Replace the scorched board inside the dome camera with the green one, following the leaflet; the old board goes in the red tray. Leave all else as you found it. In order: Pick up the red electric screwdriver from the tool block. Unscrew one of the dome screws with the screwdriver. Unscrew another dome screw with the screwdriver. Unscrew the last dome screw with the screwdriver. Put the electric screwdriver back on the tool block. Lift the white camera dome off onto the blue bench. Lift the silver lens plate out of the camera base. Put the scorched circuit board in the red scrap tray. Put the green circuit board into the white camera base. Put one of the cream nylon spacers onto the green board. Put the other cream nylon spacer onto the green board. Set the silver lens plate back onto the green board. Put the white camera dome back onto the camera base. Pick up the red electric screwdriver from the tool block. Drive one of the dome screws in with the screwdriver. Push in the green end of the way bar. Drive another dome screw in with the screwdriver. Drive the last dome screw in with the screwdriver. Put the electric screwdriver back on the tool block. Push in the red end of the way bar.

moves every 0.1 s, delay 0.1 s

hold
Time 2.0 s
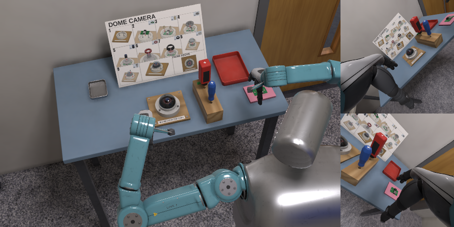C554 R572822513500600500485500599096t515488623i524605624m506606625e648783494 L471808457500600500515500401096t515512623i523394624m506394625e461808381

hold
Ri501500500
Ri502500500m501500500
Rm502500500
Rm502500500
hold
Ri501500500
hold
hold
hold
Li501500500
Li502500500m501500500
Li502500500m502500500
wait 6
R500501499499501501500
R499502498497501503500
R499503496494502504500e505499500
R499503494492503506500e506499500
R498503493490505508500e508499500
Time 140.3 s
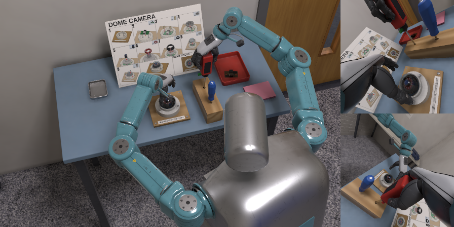C554 R524813543500600500404500472036t516522624i523573625m506573625e603793521 L484842528502600506460507409090t515506624i524401625m507401625e451807436

R468474478501507500500e478480493 L489479490516505491500e479510473
R461485474501508500500e476484493 L487483489516505491500
R460492473500508500500e476487492 L486485489515505491500
R462497475500508500500 L485488488515505491500
R467501478500507500500 L484489487516505491500
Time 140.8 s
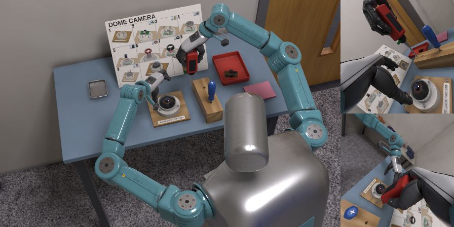C554 R508801532500600500401500484036t515522624i523573625m506573625e592783518 L479831524520593532456538419090t515506624i524401625m507401625e440813423

R473503481500505501500 L483492486515504491500
R480504486500503501500 L482493486515504491500
R487505491500502500500 L483495486514504492500
R492505495500502500500 L483498487513504493500
R497503498 L485501489510503495500
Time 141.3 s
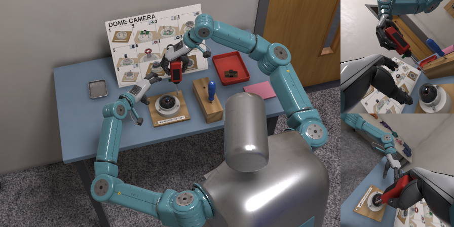C554 R495803523501600500400501492036t515522624i523573625m506573625e583782515 L471826518537576554459565436090t515506624i524401625m507401625e437826410

R499501499 L488504491508503496500
L492505493506502497500
L496505496504501497500
L504504500
L514502502
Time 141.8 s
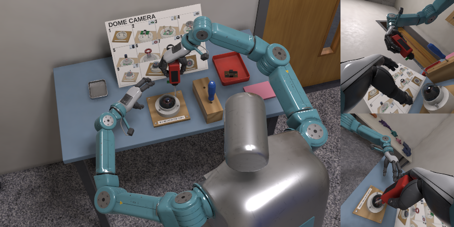C554 R494804523500600500400500493036t515522624i523573625m506573625e582783515 L465827514545565562462576448090t515506624i524401625m507401625e439835406

L521501503
L522500503e499499501
L517500503e499498501
L509499501e499499501
L504499500e500500501
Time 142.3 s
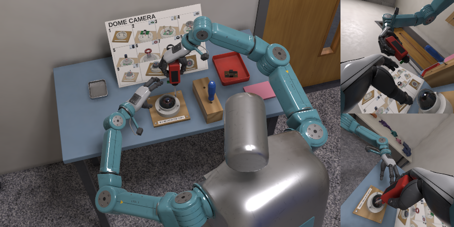C554 R494804523500600500400500493036t515522624i523573625m506573625e582783515 L474828515545565562462576448090t515506624i524401625m507401625e440835406

hold
hold
L500500500
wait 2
L502500500
L504500501
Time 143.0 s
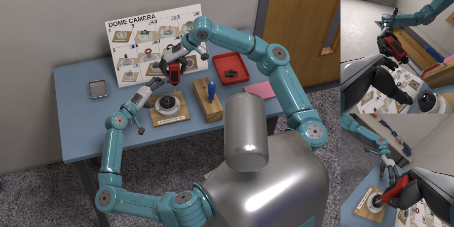C554 R494804523500600500400500493036t515522624i523573625m506573625e582783515 L475827515545564562462577448090t515506624i524401625m507401625e440835407

L506500501
L507500501
L507500500
L507500500
L506500500i502499500
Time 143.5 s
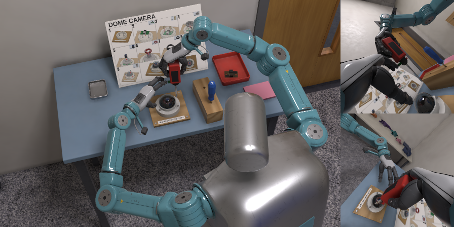C554 R494804523501600500400501493036t515522624i523573625m506573625e582783515 L478827516545564562463577448090t515506624i522402626m507401625e440835407

Li502498500
L501500500
hold
hold
L496500500
L491500499i500500499
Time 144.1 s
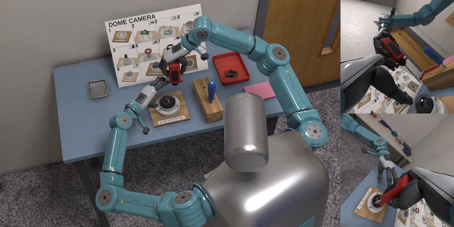C554 R494804523501600500400501493036t515522624i523573625m506573625e582783515 L479828516545564562462576448090t515506624i524401626m507401625e440835407

R500496500500501501500 L483499496498500502500
R500492501500503500500 L476499493495500504500
R497486504500506500500 L470499489491500507500
R494483508500509500500 L467500487487500509500e487472495
R489487514500512500500 L466500486485500510500e488470496
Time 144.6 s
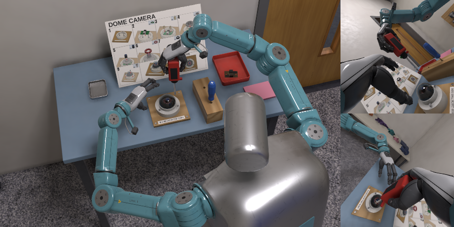C554 R493801524500600500400500499036t515522624i523573625m506573625e581781514 L467828512540573556457568441090t515506624i524401625m507401625e438831406

R485495520500515500500 L468501486485500510500i500500501e491473499
R483504523500517500500 L471503487487500509500e494478501
R484511522500518500500 L474504489489500508500
R486517518500518500500 L479505490491500507500
R488522515500517501500 L483507492492500505500
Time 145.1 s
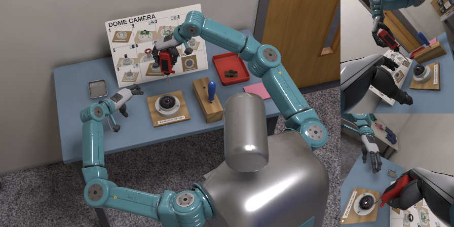C554 R485802535500600499404501528036t515522624i523573625m506573625e573778510 L451830505526589537447545428090t515506624i524401626m507401625e433819405

R492524512500515501500 L489507495495500503500
R495523507500513500500e499506502 L495506498497500502500
R497521504500510500500e502504502 L499503499
R499518501500506500500 L500501500
R500513500500503500500
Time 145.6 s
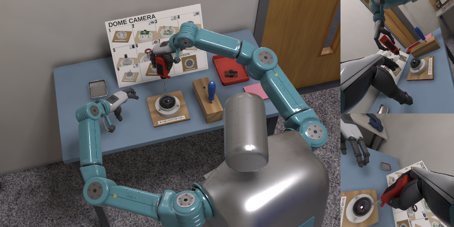C554 R482814539500600498413501550036t515522624i523573625m506573625e571782510 L447833503522593531445538425090t515506624i524401626m507401625e433817405

R500508500
R500503500
hold
R501499500
hold
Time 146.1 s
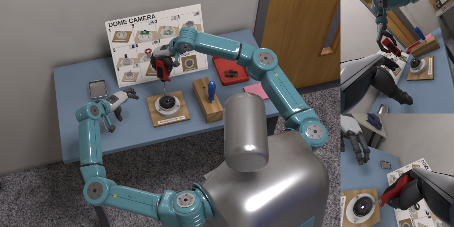C554 R482817539500600498414501551036t515522624i523573625m506573625e572784511 L447833503522593531445538425090t515506624i524401626m507401625e433817405

hold
hold
R499502500
R499505500
R499506500
R500505500
